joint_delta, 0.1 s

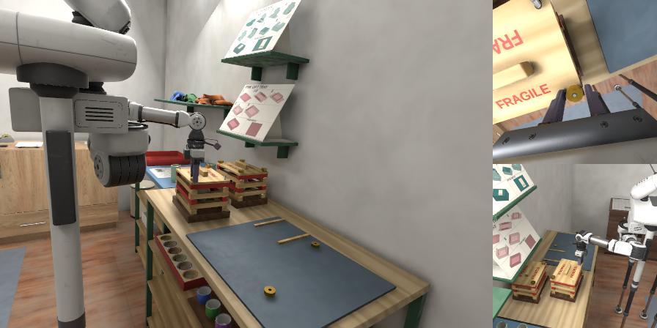R joints -102 108 82 125 70 86 -12, 546 225 185, 0 0 -100, -21 -98 0, 37. Torso joints 645. Base. Camera 116 -753 490, 55 80 -21, 83 -55 9

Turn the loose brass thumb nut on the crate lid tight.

R499504502501499495206500 B500500500
